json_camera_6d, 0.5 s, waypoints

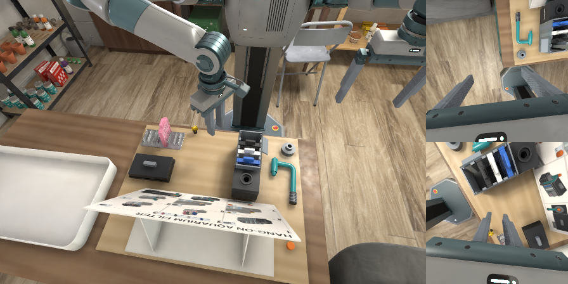R 8 -46 688, 4 57 82, -68 62 -39, 30. L 396 -109 554, 5 56 82, -99 -10 13, 128. Base. Camera 696, -5 -57 -82
{"right": {"position": [0.008, -0.046, 0.688], "rotation": [0.735, 0.540, -0.410, -0.677, 0.622, -0.394], "gripper": 0.030}, "left": {"position": [0.396, -0.109, 0.554], "rotation": [-0.159, 0.819, -0.551, -0.986, -0.105, 0.128], "gripper": 0.128}, "base": [0.000, 0.000, 0.000]}

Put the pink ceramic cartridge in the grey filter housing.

{"right": {"position": [-0.114, -0.076, 0.711], "rotation": [0.192, 0.802, -0.566, -0.980, 0.185, -0.070], "gripper": 0.030}, "left": {"position": [0.396, -0.109, 0.554], "rotation": [-0.159, 0.820, -0.551, -0.986, -0.104, 0.129], "gripper": 0.128}, "base": [0.000, 0.000, 0.000]}
